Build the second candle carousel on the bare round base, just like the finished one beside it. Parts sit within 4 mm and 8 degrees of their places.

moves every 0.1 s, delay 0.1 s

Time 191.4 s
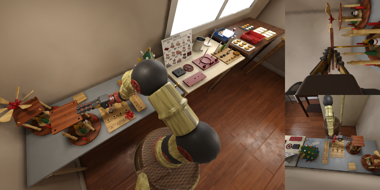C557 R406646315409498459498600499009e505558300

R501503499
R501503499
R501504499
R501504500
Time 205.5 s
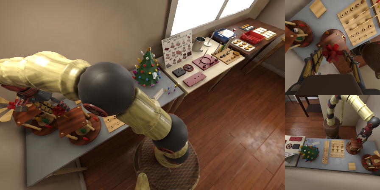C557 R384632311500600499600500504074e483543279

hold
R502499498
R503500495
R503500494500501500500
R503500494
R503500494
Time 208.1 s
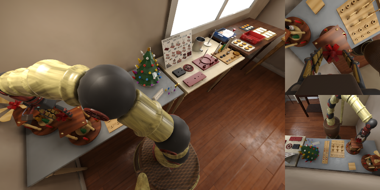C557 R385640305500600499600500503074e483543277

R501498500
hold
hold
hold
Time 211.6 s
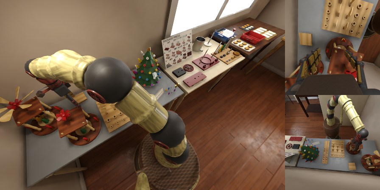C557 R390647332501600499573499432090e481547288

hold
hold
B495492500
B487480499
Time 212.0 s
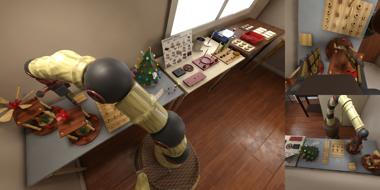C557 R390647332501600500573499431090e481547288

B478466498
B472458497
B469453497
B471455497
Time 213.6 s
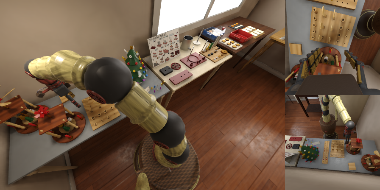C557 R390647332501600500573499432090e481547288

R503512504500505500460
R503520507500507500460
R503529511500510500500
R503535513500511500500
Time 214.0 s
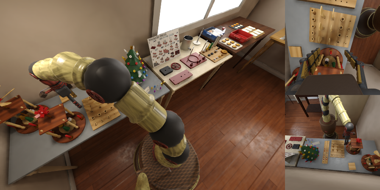C557 R390652334501600500569499427090e479549290

R503537512500511500460
R503535509500509500460
R502527506501507501460
R502519504501504501460
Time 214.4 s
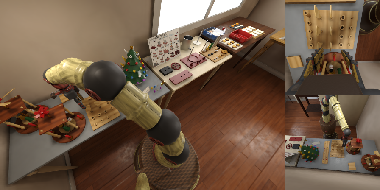C557 R391668338502600499557498418064e475554294

R502510502501502501465
R502505501500501500500
hold
hold
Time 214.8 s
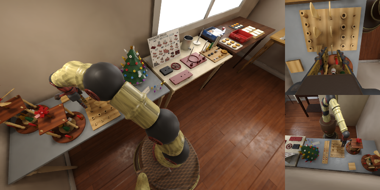C557 R391674340502600500554499416028e474556295

hold
R501498499
hold
hold
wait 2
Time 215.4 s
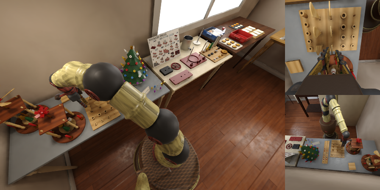C557 R391674340502600500553499416020e473557296

R502500500500500501500
R502503500
R503510500500500501500
R502516499500499501500
R502520499
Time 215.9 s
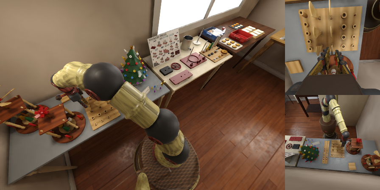C557 R391676340501600500553499416020e473557296

R502519499500500501500
R501514500
R501508499
R501502499
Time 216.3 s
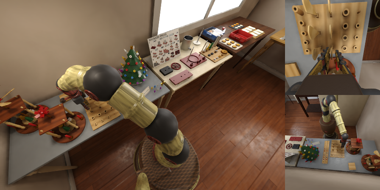C557 R392684340500600500554500416020e472560297

R502500499
hold
R501498500500500500480
hold
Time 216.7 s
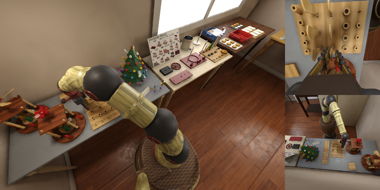C557 R392686340500600500554500416020e471560297

R501498499
hold
hold
hold
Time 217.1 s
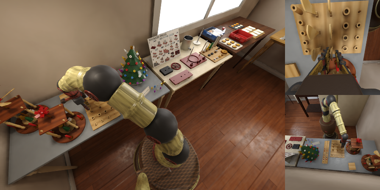C557 R392686340500600500554500416018e471560297

hold
hold
hold
hold
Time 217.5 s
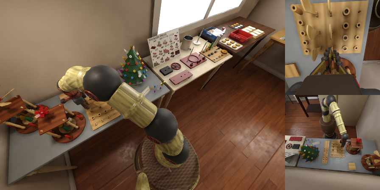C557 R392686340500600500554500416003e471560297

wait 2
R502494500
R502489500
R501479500
R501472500500499501500
R499464501499496504500
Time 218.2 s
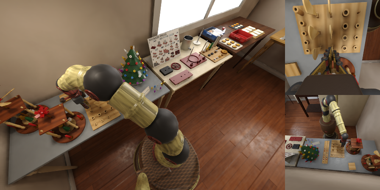C557 R392682340500600500554500416003e472559297

R498461502497493507500
R496462505496488512500
R494466507495485516500
R493472508493481520500
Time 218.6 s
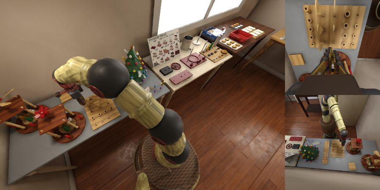C557 R390668341490599496562503421003e479552296

R492475509492479522500
R491477510492478523500
R490477510492477524500
R490477510492477525500
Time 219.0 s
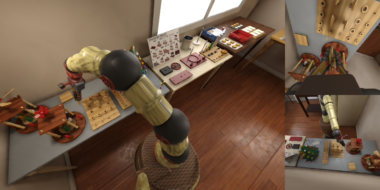C557 R386658344465592480578517440003e487550300

R491477509492477525500
R491477509492477525500
R491477509492477524500
R492478509491477524500
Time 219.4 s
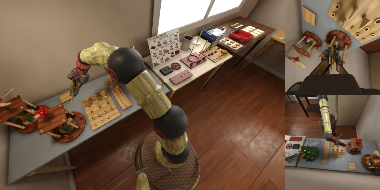C557 R382649348447573457584540464003e488555310

R492477508491477524500
R492477508491477524500
R492478506491478524500
R491482500492480522500
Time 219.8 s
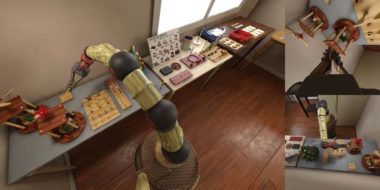C557 R378640352445549433575564484003e482569324

R489487493493483519500
R487492483495487514500
R487497476496490510500
R487501473
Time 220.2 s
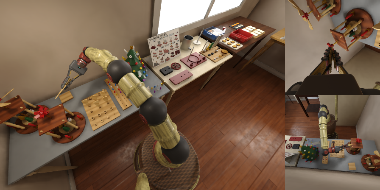C557 R373634350453529417559581494003e474585332

R490503476499498502500
R494503483
R497501490
hold
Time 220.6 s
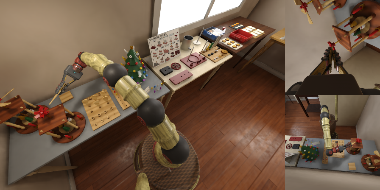C557 R368636341456525414555583496003e471586329

hold
hold
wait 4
R502498498
R502498495
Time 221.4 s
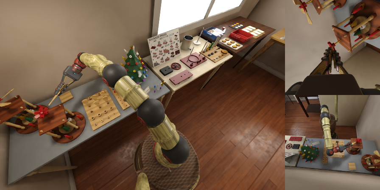C557 R368636341456525414555583495003e470586329

R501497493499500501500
R501497493
R501497494
R501497494500499500500
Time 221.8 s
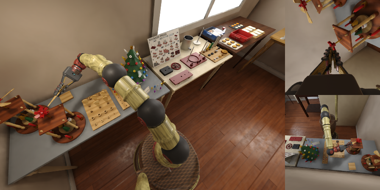C557 R367636339455524414555584495003e470585328

R501497493
R500498494
R500499494
R500500495500500501500
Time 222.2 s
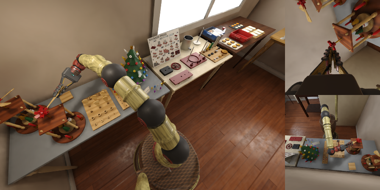C557 R367636336456524413555583495003e470584327

R499500494
R499500494
R499499494
hold
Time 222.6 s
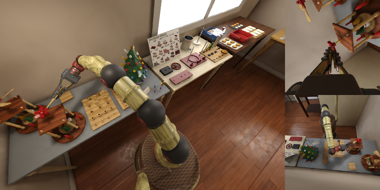C557 R366637334456523413554584495003e469584326

hold
hold
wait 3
R501499498
R501499497
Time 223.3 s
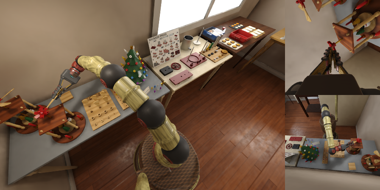C557 R366637334456523413554584495003e469584326

R501499495500501500500
R502499494500503500500
R505499492500507500500
R509498490500511501500
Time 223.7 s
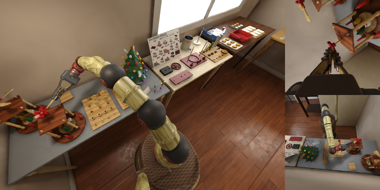C557 R366637332455523414554584494003e470583325

R514498488500516501500
R518498487500520501500
R519499486500522501500
R517499485500522501500
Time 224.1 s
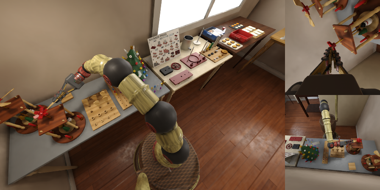C557 R370638328437522425550585482003e480568316

R515500484500521501500
R513500483499521500500
R512500482499521501500
R511499481500521501500
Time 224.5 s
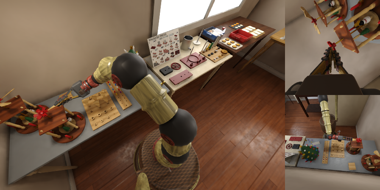C557 R375638322417520449541585467003e492555303

R510499481500521501500
R509499480499521501500
R507499481499520501500
R506499484499517501500
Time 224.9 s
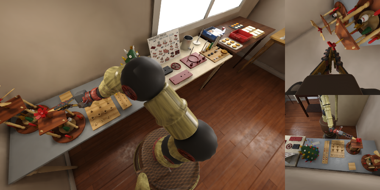C557 R378638316406519472530585457003e501548289

R504498489500512501500
R502499493500507500500
hold
R501498499
